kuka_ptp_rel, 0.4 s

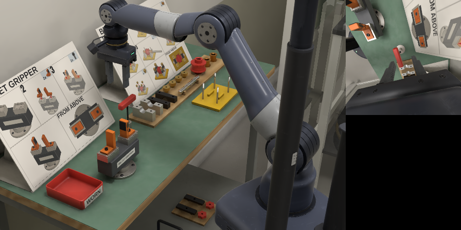R joints -22 46 45 0 89 86, 594 219 1099, 0 0 -100, 90 44 0, 46. Torso joints 530. Base. Camera -770 936 1934, 70 -47 -53, -56 -83 1

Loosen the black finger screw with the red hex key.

PTP_REL {A1 0.57, A2 -2.67, A3 10.65, A4 -0.85, A5 -8.95, A6 0.36}
